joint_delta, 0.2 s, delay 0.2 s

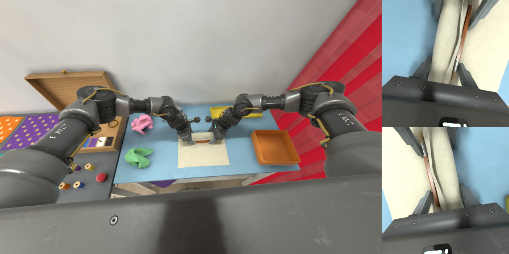R joints 74 34 -109 99 -44 -7 60, 473 -150 17, 1 38 -93, 100 -3 0, 66. L joints 74 6 -110 83 -45 -7 73, 476 -44 18, -1 -37 -93, -100 2 0, 63. Torso joints 765. Base. Head -5 57. Camera 120 -6 688, 54 -5 -84, -9 -100 0

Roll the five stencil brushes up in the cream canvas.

R502497502491498507497492 L500497501487500508494492 B500500500 E501500
